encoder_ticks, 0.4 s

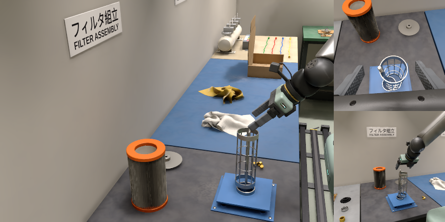R joints -39 -8 10 141 -69 33 -74, 377 213 1078, 71 1 -70, 0 -100 -2, 92. Torso joints 522. Camera 309 1178 1545, 31 -86 -42, -95 -32 -4
1602,1961,2160,3649,1260,2427,1204,92,522

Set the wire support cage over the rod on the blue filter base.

1596,1944,2172,3672,1276,2444,1221,92,522
